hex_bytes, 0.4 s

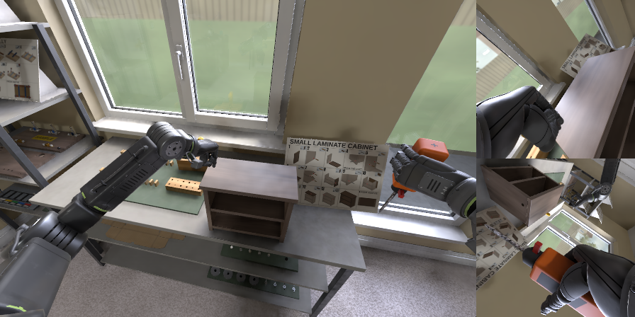R 364 275 329, 44 19 88, -90 4 44, 38, tips 5 3 106, 17 61 109, 3 45 101, -10 45 98, -27 63 93. L -77 410 487, 12 98 16, -59 20 -78, 0, tips 18 -37 68, 15 -38 104, 5 -37 62, -8 -34 56, -19 -32 50. Base. Head 12 38. Camera 1482, 0 62 78, 100 0 0

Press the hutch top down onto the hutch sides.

7FC7F57F1800800800B658008008008008008008008008008008008008008008008118077F7800800800FFF80080080080A80D7FA8008008008008008008008008008FB9A7800800800
